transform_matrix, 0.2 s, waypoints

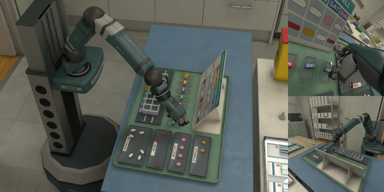R 627 -296 36, 2 1 -100, 86 -51 1, 13, tips 17 27 107, 18 67 108, 6 43 74. Base. Camera 780 -1377 1275, -19 69 -70, 97 23 -3
matrix: 0.512 0.859 0.023 0.627 0.859 -0.512 0.014 -0.296 0.024 0.012 -1.000 0.036; gripper: 0.013; thumb: 0.017 0.027 0.107; index: 0.018 0.067 0.108; middle: 0.006 0.043 0.074
base: 0.000 0.000 0.000

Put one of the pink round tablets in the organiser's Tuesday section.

matrix: 0.556 0.831 0.034 0.641 0.830 -0.557 0.027 -0.329 0.041 0.013 -0.999 0.034; thumb: 0.017 0.027 0.106
base: 0.000 0.000 -0.001
